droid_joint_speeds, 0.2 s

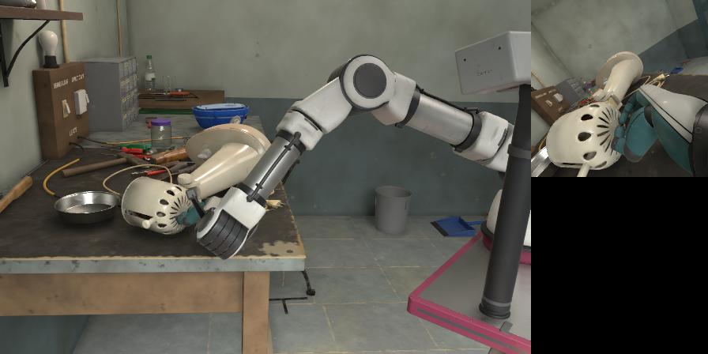R joints -43 62 21 80 83 -91 30, 858 355 53, 92 9 -37, 14 -98 12, 0, tips 18 35 106, 19 58 108, 6 44 68, -10 40 62. Camera 87 989 457, 62 -73 -30, -76 -65 3

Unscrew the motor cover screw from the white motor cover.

[0.00, 0.00, 0.00, 0.00, 0.00, 0.00, 0.00, 0.91, 0.000, 0.000, 0.000, 0.000, 0.005, 0.002, 0.000, -0.002, 0.013, 0.000, 0.000, 0.005]
